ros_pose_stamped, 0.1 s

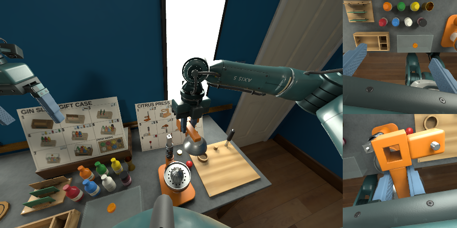R 412 -82 327, 0 0 -100, 29 -96 0, 24. L 350 320 442, 1 0 -100, 0 -100 0, 110. Base. Camera 116 -5 617, 80 -4 -60, -6 -100 0
right_pose: {position: {x: 0.4121, y: -0.0823, z: 0.3268}, orientation: {x: 0.989, y: 0.148, z: 0.002, w: 0.001}}
right_gripper: {position: 0.0239}
left_pose: {position: {x: 0.3496, y: 0.3198, z: 0.4424}, orientation: {x: 1.000, y: 0.000, z: 0.003, w: 0.000}}
left_gripper: {position: 0.1100}
base: {forward: 0.0000, left: 0.0000, turn_left: 0.000}

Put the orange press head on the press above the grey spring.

right_pose: {position: {x: 0.4104, y: -0.0761, z: 0.3278}, orientation: {x: 0.989, y: 0.148, z: 0.003, w: 0.002}}
right_gripper: {position: 0.0000}
left_pose: {position: {x: 0.3493, y: 0.3201, z: 0.4429}, orientation: {x: 1.000, y: 0.000, z: 0.004, w: 0.001}}
base: {forward: 0.0001, left: 0.0000, turn_left: 0.000}
